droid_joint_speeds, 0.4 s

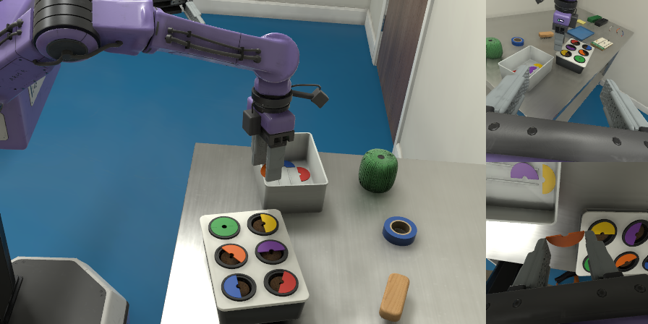R joints 138 18 24 77 119 85 -27, 587 -256 134, 0 -10 -100, 40 -91 9, 47. L joints 143 67 53 144 66 12 43, 408 27 256, 46 -85 -25, -87 -49 5, 94. Torso joints 679. Camera 496 -1205 869, 4 79 -61, 100 -1 5

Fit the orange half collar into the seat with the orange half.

[0.12, 0.29, -0.36, 0.06, -0.34, 0.37, -1.12, 0.52, 0.00, 0.00, 0.00, 0.00, -0.01, 0.00, 0.01, 0.00, 0.000]
